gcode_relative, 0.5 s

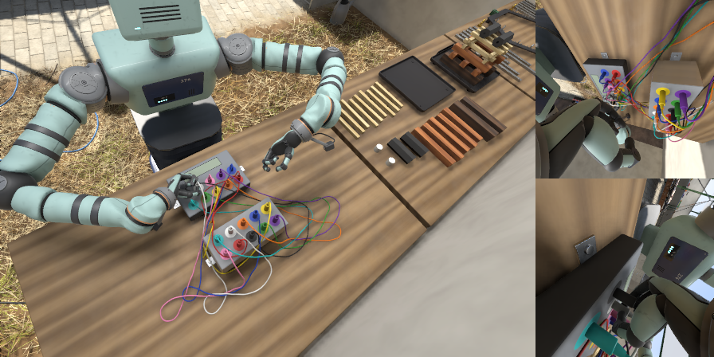R 449 -45 876, 19 88 -45, -98 18 -6, 0, tips 15 30 89, 15 48 92, 6 38 53. L 563 116 1030, 63 -77 -9, 60 40 70, 11, tips 14 -23 90, 14 -56 92, 5 -37 62. Base. Camera 796 -108 1584, -35 33 -88, 47 87 14

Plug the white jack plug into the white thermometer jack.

T1 G91 G1 X0.4 Y0.4 Z-5.3
T2 G91 G1 X0.0 Y0.0 Z0.0 A0.0 B0.0 C0.0 S11.1
